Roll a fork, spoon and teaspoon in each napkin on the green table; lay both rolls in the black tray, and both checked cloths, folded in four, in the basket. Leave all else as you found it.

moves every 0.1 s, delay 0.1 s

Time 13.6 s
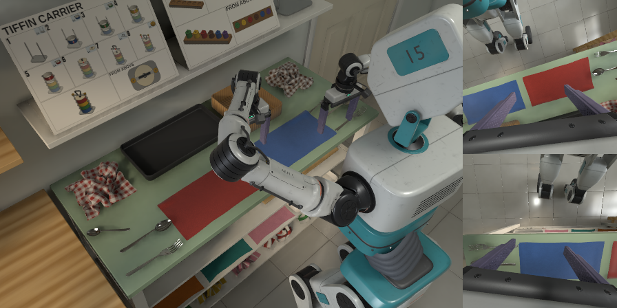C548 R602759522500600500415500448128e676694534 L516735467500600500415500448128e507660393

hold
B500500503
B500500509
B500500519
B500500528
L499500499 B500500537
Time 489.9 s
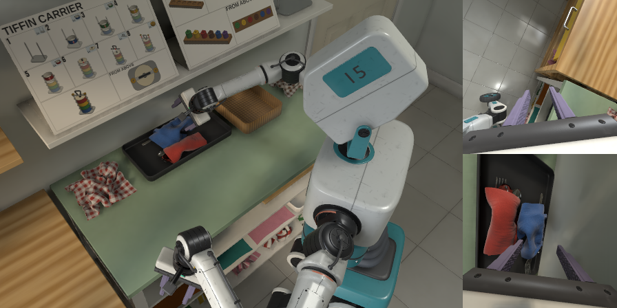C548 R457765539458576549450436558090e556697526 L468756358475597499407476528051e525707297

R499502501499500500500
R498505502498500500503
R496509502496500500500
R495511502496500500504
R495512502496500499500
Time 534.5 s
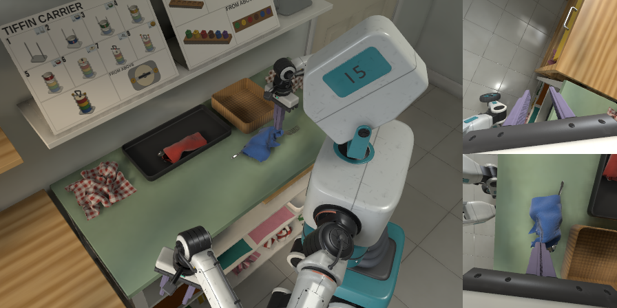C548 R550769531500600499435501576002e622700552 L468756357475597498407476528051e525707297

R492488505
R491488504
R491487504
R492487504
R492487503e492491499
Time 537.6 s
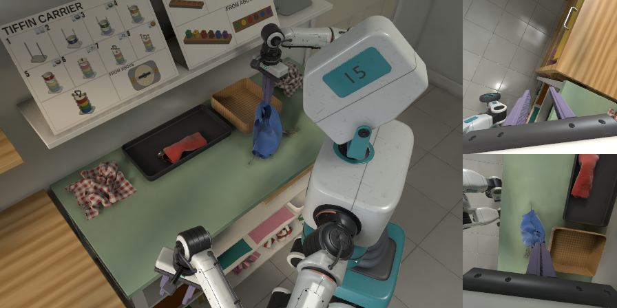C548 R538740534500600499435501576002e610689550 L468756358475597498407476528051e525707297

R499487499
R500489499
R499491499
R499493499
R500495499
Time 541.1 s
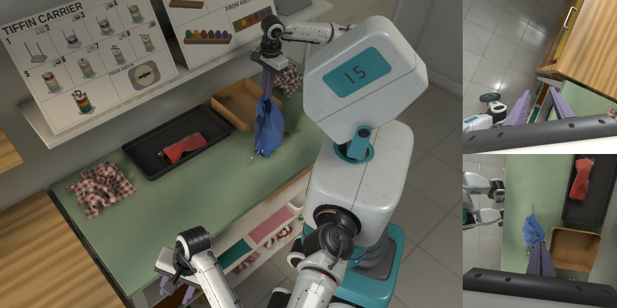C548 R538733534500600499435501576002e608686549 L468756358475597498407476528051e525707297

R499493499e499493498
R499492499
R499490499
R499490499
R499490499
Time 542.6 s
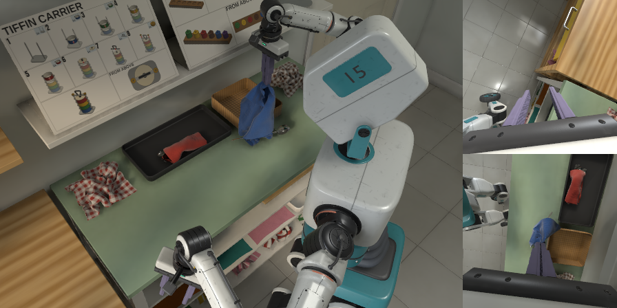C548 R536717532500600499435501576002e605677546 L468756358475597498407476528051e525706297

R499491499e499492496
R500493500e500492496
R500495500e501493497
R500496500e501493497
hold
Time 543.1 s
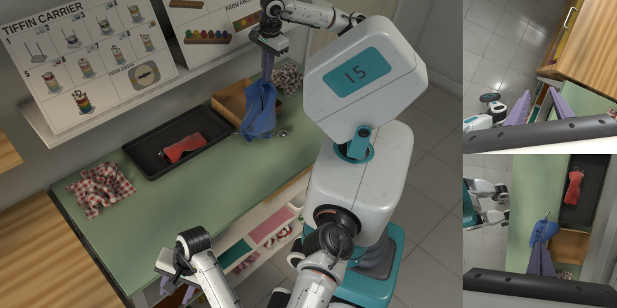C548 R536713532500600499435501576002e605672544 L468756358475597499407476528051e525707297

hold
hold
hold
hold
hold
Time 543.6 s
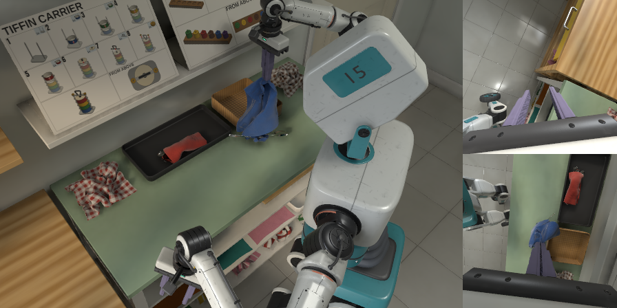C548 R536713532500600499435501576002e605671543 L468756358475597498407476528051e525707297

hold
hold
hold
hold
hold
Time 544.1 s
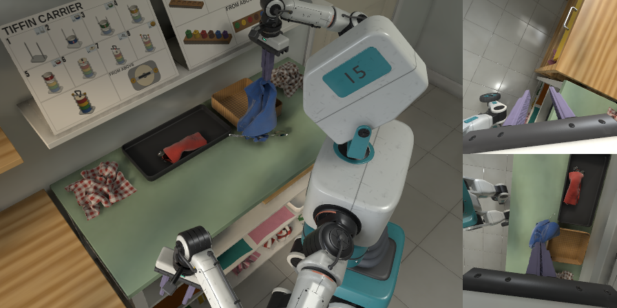C548 R536713532500600499435501576002e605672544 L468756358475597498407476528051e525707297

hold
hold
hold
hold
hold
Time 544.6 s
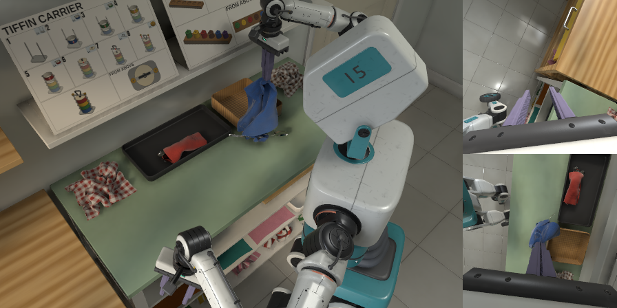C548 R536713532500600499435501576002e605672544 L468756358475597498407476528051e525707297

hold
hold
hold
L500500505501501499500
L501499512502501498500
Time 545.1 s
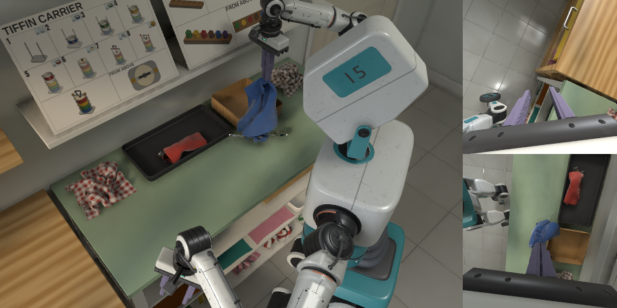C548 R536713532500600499435501576002e605672544 L468756358475597499407476528051e525707297

L501499521503502497500
L501498528504504495500
L502498536505505493500
L502498543506505493500
L502497545507506493500
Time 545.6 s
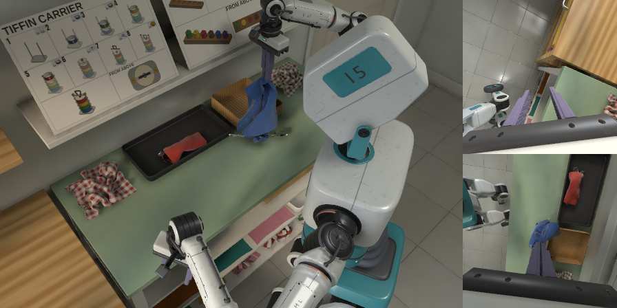C548 R536713532500600500435501576002e605672544 L469755373484598507407483533051e517703302

L503497545507506492500
L503497545507506492500e477488523
L503496545507505493500
R500499500 L503496544507505493500
L504498544507505493500
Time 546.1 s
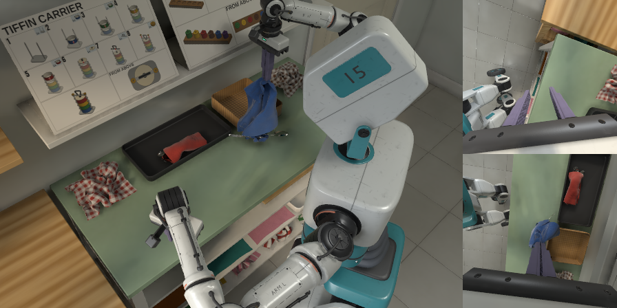C548 R536713532500600500435501576002e605672543 L471753398500598520409492541051e503697315

L506499542507505493500
L509501540506504494500
L512504537506503495500
L515506535506502496500e491500516
L517507534506501496500e492500515
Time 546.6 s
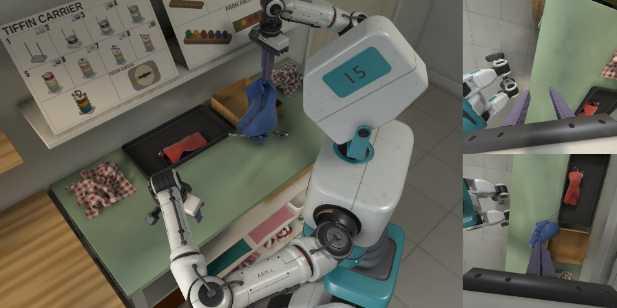C548 R536713532500600500435501576002e605672543 L476754420514594530412498548051e494696329

L518508534506501496500e492503515
L518509534506501496500
L518508533506501496500
L519507533506500495500
L519508534505500495500
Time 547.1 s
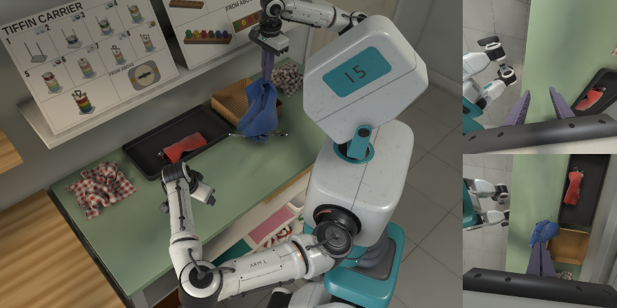C548 R536713532500600500435501576002e605671544 L486758439522589540413500549051e489698338

L518508534505501496500e493505520
L517508533506501496500e494505520
L517507533506501496500
L518508533506501496500
L518508533505501496500
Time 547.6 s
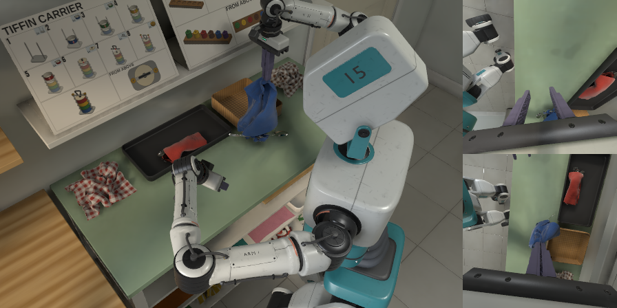C548 R536713532500600499435501576002e605672543 L496763457530583547414502551051e485702350

L517507532505501496500
L515506529505500497500e497507519
L513506524504500497500
L510504517503500498500
L506502511502500499500
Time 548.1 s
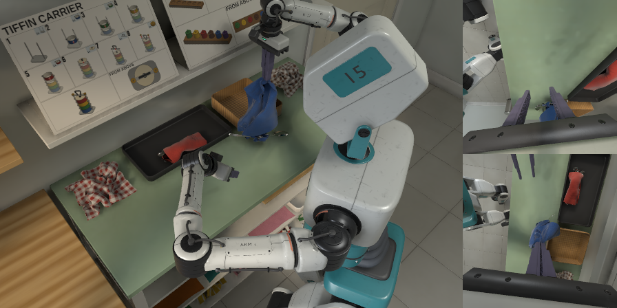C548 R536713532500600500435501576002e605671543 L504767473536577553415504552051e483707361

hold
L500500501501500500500
hold
hold
R500499499
R500499497
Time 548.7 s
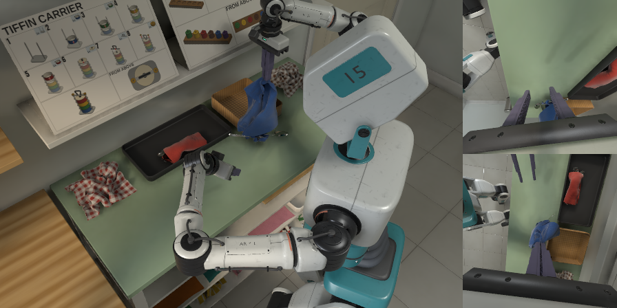C548 R536713532500600499435501576002e605671543 L505767475536575555415503552051e483709363

R499498494
R499496492
R499495490
R499495489
R499495489
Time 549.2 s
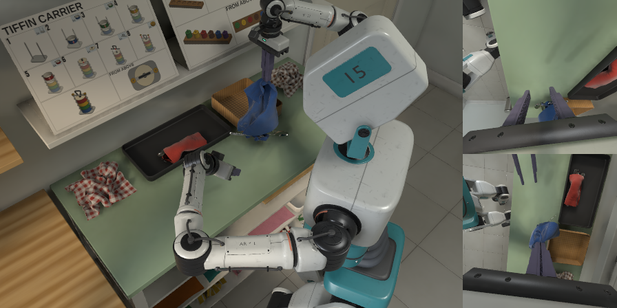C548 R535711529500600500435500576002e604670543 L505767475536575555415503552051e483709363

R500495489
R500495488
R499495488
R499495488
R499495488
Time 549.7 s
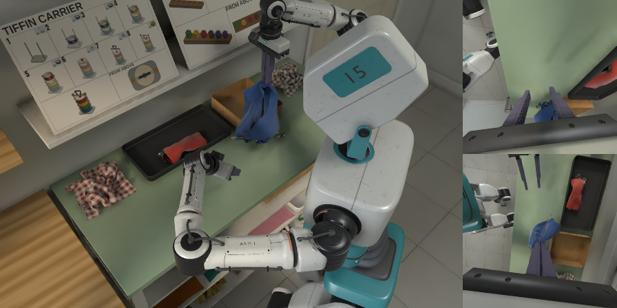C548 R535709522500600500435501576002e602668541 L505767475536575555415503552051e483709363

R499495488
R499495489
R499496491
R499496492
R500497494
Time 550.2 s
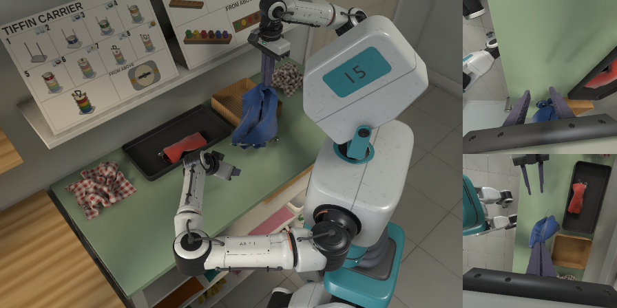C548 R534707516500600500435501576002e600666540 L505767475536575555415503552051e483709363

R500498496
hold
hold
hold
hold
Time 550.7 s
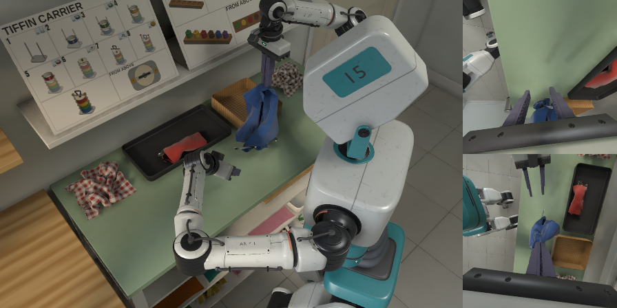C548 R534706514500600500435501576002e600665539 L505767475536575555415503552051e483709363

hold
hold
hold
hold
hold
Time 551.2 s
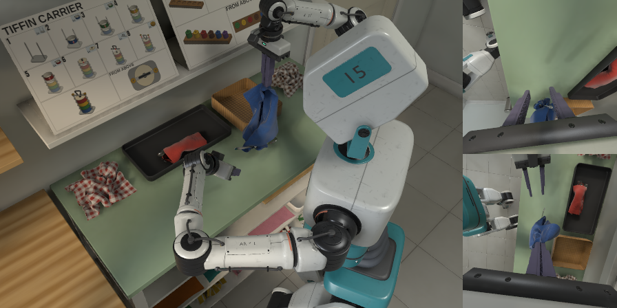C548 R534706514500600499435501576002e600665539 L505767475536575555415503552051e483709363

hold
hold
hold
hold
hold
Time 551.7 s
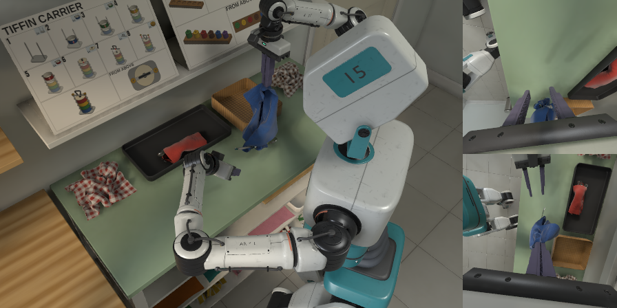C548 R534706514500600499435501576002e600665539 L505767475536575555415503552051e483709363

hold
hold
hold
hold
hold
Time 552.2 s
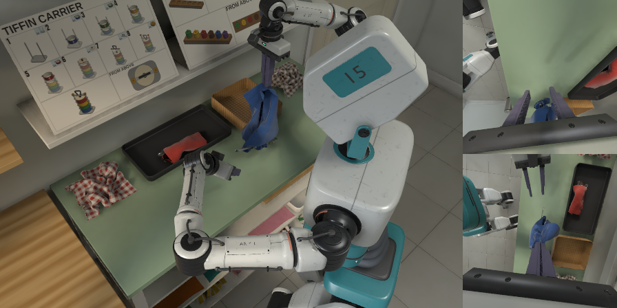C548 R534706514500600499435501576002e600665539 L505767475536575555415503552051e483709363

hold
hold
hold
hold
hold
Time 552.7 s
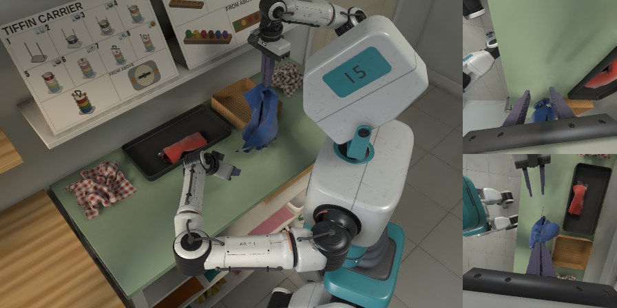C548 R534706514500600499435501576002e600665539 L505767475536575555415503552051e483709363

hold
hold
hold
hold
hold
hold
